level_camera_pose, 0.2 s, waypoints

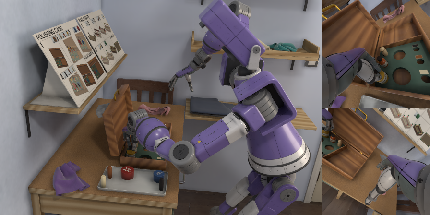R 144 594 1657, 0 100 0, -100 0 5, 96, tips 15 -12 123, 21 106 124, 4 106 125, -13 107 122. L -95 744 1262, 0 100 1, 41 1 -91, 10, tips 15 -32 124, 23 -53 125, 6 -61 125, -10 -43 56. Base. Camera 826, 2 39 92, 100 -5 0
R536649664500600500400500505096t500500500i500500500m500500500r500500500 L476686566500600501541501409010t500500500i500500500m500500500r500500500 B500500500

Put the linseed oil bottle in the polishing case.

L476687566499600501541502409000t499490498i500502499m500508496
